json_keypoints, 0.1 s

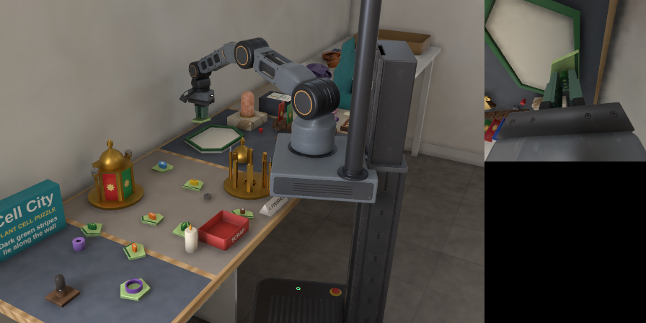R 513 -419 904, 0 0 -100, 94 -35 0, 15. Base. Camera 79 1552 1693, 12 -89 -45, -99 -14 0
{"arm": {"points": [513.4, -418.8, 1024.2, 497.0, -412.9, 904.3, 529.5, -425.0, 904.2]}, "base": [0.0, 0.0, 0.000]}

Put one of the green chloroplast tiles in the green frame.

{"arm": {"points": [511.2, -418.3, 1004.1, 501.7, -414.9, 884.2, 520.5, -421.9, 884.1]}}
